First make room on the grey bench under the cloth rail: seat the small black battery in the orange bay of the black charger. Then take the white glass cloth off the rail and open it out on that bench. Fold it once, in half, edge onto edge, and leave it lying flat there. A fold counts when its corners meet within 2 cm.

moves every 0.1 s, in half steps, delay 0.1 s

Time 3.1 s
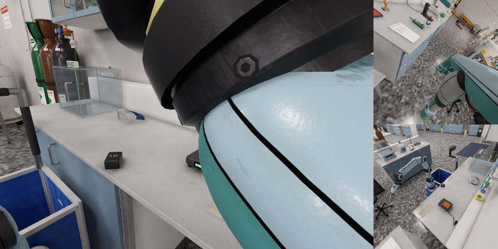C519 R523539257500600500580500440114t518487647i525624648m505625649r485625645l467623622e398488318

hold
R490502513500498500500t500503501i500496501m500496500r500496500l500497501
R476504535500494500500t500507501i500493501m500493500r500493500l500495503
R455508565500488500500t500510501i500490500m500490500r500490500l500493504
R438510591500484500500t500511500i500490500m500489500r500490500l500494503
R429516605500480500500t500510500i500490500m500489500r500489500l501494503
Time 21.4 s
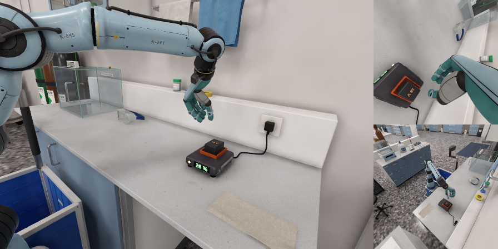C519 R520549412549586512429532563027t518533648i525578649m505579649r485580645l467583630e417494344

R453462552504490450500m500501500
R453460555503488452500
R452460557503486452500
R452460559503486452500
R451458561501484453500
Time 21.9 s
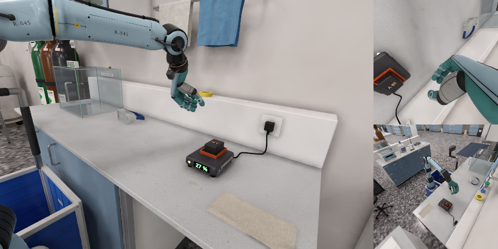C519 R511539425577561519441555559030t518532648i525579649m505580649r485580645l467583630e398490339

R449456562499480453500
R449454565497480455500
R448452567494480455500
R448452569491484455500
R448452569490488453500
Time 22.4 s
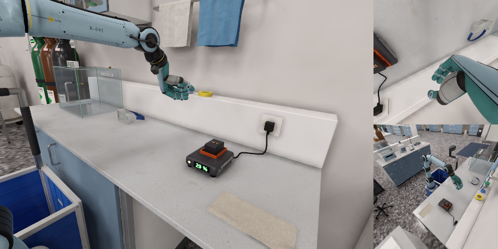C519 R503530437589536528454572552030t518532648i525579649m505580649r485580645l467583630e387489334

R451454569491490452500
R452456568493492451500
R453456567496494451500
R452456565499494451500
R453458567501494451500
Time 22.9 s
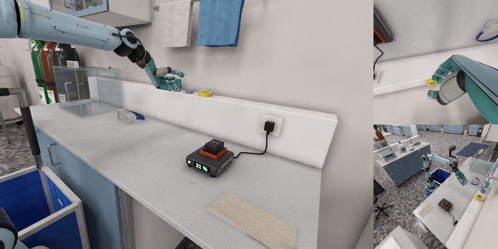C519 R492518452594503533481587545030t518532648i525579649m505580649r485580645l467583630e383489333

R455456565503492449500
R455456565504490450500e499512510
R455456565504488450500
R455454568504486450500
R456454569506484452500
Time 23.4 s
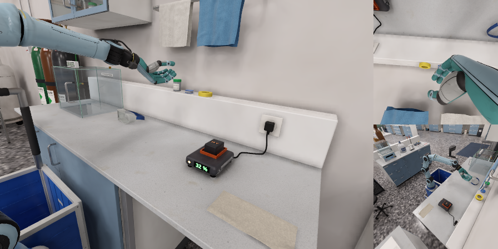C519 R482508466588471538510588546030t518532648i525579649m505580649r485580645l467583630e382491335

R458454571507484450500
R462454575508482452500
R469456579508482452500
R479460586508482452500
R489466591508482452500
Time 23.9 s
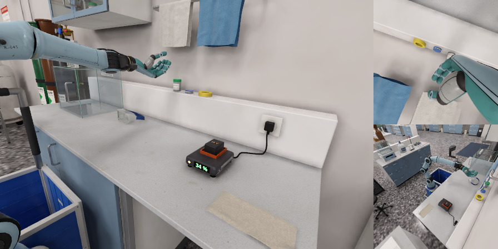C519 R473497482568442544532578554030t518532648i525579649m505580649r485580645l467583630e384498341

R500472596508482452500
R509476596510482453500
R516480589510484459500
R521484581508486466500
R527486566
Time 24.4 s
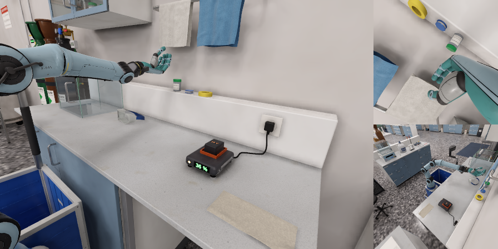C519 R472490502542422546547562563030t518532648i525579649m505580649r485580645l467583630e390509356

R530488552
R524492532500498494500
hold
hold
hold
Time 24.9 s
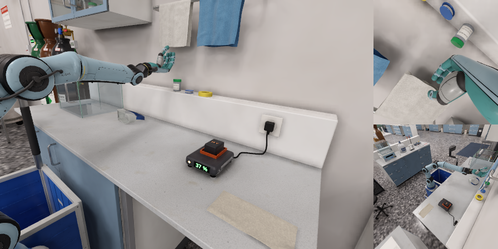C519 R476488510534418546549557566030t518532648i525579649m505580649r485580645l467583630e396515367

R501498499
hold
hold
hold
R500498500
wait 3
R501488504
R504478507
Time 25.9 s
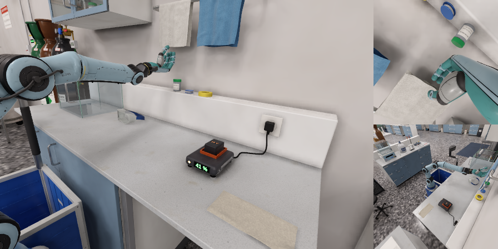C519 R476488510534418546549557566030t518532648i525579649m505580649r485580645l467583630e396515367

R507470513
R511472517
R513474518
R514472517
R511470514
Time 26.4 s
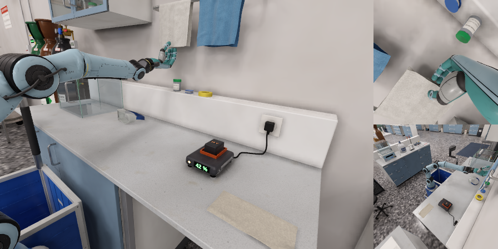C519 R478483513534418546549557566030t518532648i525579649m505580649r485580645l467583630e397514369

R507468510
R503470506
R501472501
R500478500
hold
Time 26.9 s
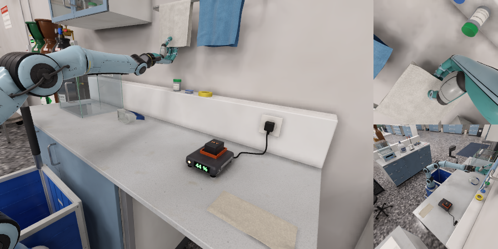C519 R479476515534418546549557566030t518532648i525579649m505580649r485580645l467583630e398513372

R500496500
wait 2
Rt500502500m500499500r500498500l500499500
Rt500505500i500496500m500495500r500495500l500495500
Rt500505500r500495500
Rt500505500i500496500m500495500r500495500l500495500
Rt500505500i500496500m500495500r500495500l500494500
